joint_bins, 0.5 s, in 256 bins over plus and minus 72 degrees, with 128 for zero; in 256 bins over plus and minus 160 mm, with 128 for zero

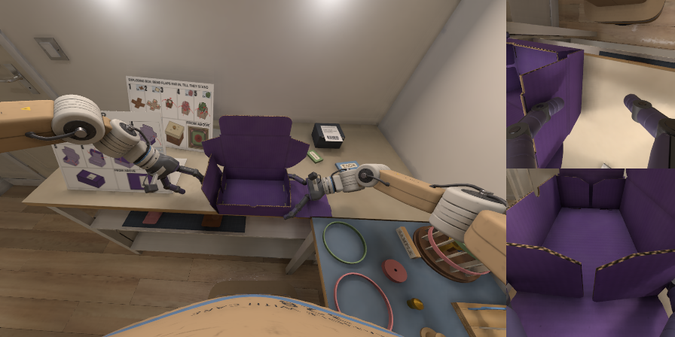R joints 55 33 -79 59 -39 42 117, 446 -110 820, 4 91 -40, 100 -5 0, 126, tips 0 -92 134, 0 87 137. L joints 101 46 -113 102 -47 15 65, 419 199 911, 6 -47 -88, -8 88 -47, 71, tips 0 48 147, 0 -39 148. Torso joints 498. Base. Head 0 49. Camera 101 0 1364, 66 0 -75, 0 -100 0

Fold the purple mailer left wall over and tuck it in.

128 128 128 128 128 128 128 255 128 129 128 128 126 128 131 109 131 123 122 122 132 180 128 122 128 128 132 128 128 128 128 128 128 128
